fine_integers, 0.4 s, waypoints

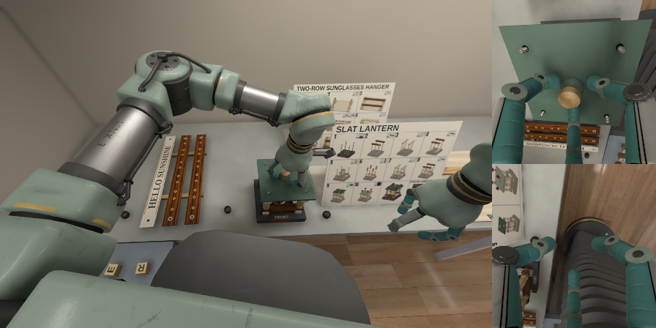R 319 -352 999, -1 0 -100, -99 13 1, 53, tips 0 -35 147, 30 17 147, -30 17 147. L 439 -66 975, 11 4 -99, -78 -62 -11, 41, tips 0 27 146, 26 -14 147, -25 -14 146. Base. Head 8 50. Camera 101 8 1426, 63 9 -77, 14 -99 0
31858,-35182,99923,20735,-23518,-63,5336,0,-3523,14652,2973,1726,14653,-2969,1742,14669,43943,-6563,97492,-27482,13283,-1266,4110,0,2742,14569,2571,-1426,14688,-2492,-1449,14622,0,0,0,1415,8802

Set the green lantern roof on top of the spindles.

31891,-35199,99904,20731,-23515,-46,5343,0,-3548,14622,2971,1756,14661,-2996,1768,14676,43806,-5973,100920,-28498,13158,-16,4504,0,3114,14667,2663,-1484,14686,-2538,-1493,14633,3,-5,3,1424,8804
